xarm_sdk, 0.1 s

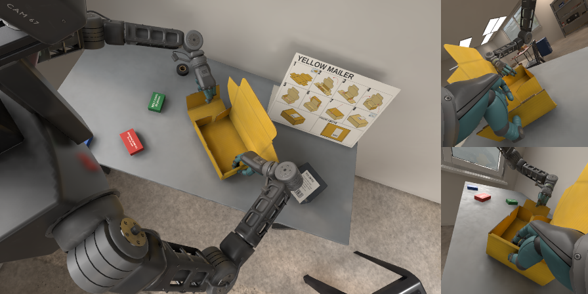R 451 -252 55, -28 10 -96, 11 99 7, 3, tips 18 41 122, 25 61 124, 6 58 123, -10 44 55. L 527 60 71, -8 -36 -93, 20 91 -37, 24, tips 16 -17 107, 17 -68 108, 6 -44 74, -10 -41 66. Base. Camera 163 -304 913, 31 18 -93, 77 -62 14
right.set_servo_cartesian([451.1, -252.4, 54.9, 175.7, -16.5, 175.0])
right.set_gripper_position(27)
right.move_thumb(18.4, 41.4, 122.0)
right.move_index(25.3, 60.5, 123.9)
right.move_middle(6.5, 58.3, 123.4)
right.move_ring(-10.3, 43.6, 55.2)
left.set_servo_cartesian([527.2, 59.7, 70.9, -158.1, 0.0, 167.7])
left.set_gripper_position(213)
left.move_thumb(15.8, -16.9, 106.6)
left.move_index(17.1, -68.1, 107.8)
left.move_middle(6.0, -43.7, 74.2)
left.move_ring(-10.3, -40.7, 65.5)
base.move(0.0, 0.0, 0.0)

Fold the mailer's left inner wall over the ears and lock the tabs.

right.set_servo_cartesian([448.0, -251.5, 48.5, 176.0, -17.0, 174.8])
right.set_gripper_position(0)
right.move_thumb(21.0, 72.4, 104.0)
right.move_index(22.0, 46.5, 118.4)
right.move_middle(4.9, 41.3, 114.3)
right.move_ring(-10.2, 43.5, 55.3)
left.set_servo_cartesian([526.0, 64.1, 68.7, -159.7, 0.1, 167.7])
left.set_gripper_position(190)
left.move_thumb(16.4, -17.3, 106.4)
left.move_index(17.1, -63.2, 107.8)
left.move_middle(6.2, -43.8, 74.7)
left.move_ring(-10.3, -40.7, 65.6)
base.move(-0.1, -0.1, 0.0)
